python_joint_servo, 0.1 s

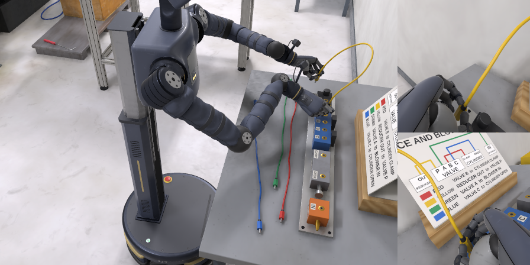R joints 46 -6 -65 80 -24 -87 140, 638 99 88, 72 41 -55, 52 -86 4, 3, tips 18 34 106, 18 58 107, 6 45 63, -10 44 56, -22 42 50. L joints 27 56 -39 117 9 -59 124, 601 271 102, 62 -49 -62, -64 -77 -4, 3, tips 17 -34 106, 18 -59 107, 6 -45 63, -10 -43 55, -22 -42 51. Torso joints 703. Base. Camera 371 -1160 1057, -15 72 -68, 98 19 -1
right.servo_j([0.802, -0.097, -1.129, 1.388, -0.418, -1.518, 2.438])
right.gripper.move(0.003)
right.move_thumb(0.018, 0.034, 0.106)
right.move_index(0.018, 0.058, 0.107)
right.move_middle(0.006, 0.045, 0.063)
right.move_ring(-0.010, 0.044, 0.056)
right.move_little(-0.022, 0.042, 0.050)
left.servo_j([0.477, 0.983, -0.684, 2.043, 0.163, -1.029, 2.164])
left.gripper.move(0.003)
left.move_thumb(0.017, -0.034, 0.106)
left.move_index(0.018, -0.059, 0.107)
left.move_middle(0.006, -0.045, 0.063)
left.move_ring(-0.010, -0.043, 0.055)
left.move_little(-0.022, -0.042, 0.051)
torso.move(0.703)
base.move(0.000, 0.000, 0.000)

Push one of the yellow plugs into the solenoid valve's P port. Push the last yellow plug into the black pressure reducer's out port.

right.servo_j([0.819, -0.087, -1.159, 1.381, -0.394, -1.519, 2.466])
right.gripper.move(0.000)
right.move_thumb(0.018, 0.040, 0.103)
right.move_index(0.019, 0.051, 0.103)
right.move_middle(0.006, 0.045, 0.062)
left.servo_j([0.475, 0.983, -0.684, 2.041, 0.161, -1.026, 2.165])
left.gripper.move(0.000)
left.move_thumb(0.018, -0.040, 0.103)
left.move_index(0.019, -0.052, 0.103)
left.move_ring(-0.011, -0.043, 0.056)
left.move_little(-0.021, -0.042, 0.051)
torso.move(0.704)
base.move(0.000, 0.000, -0.001)
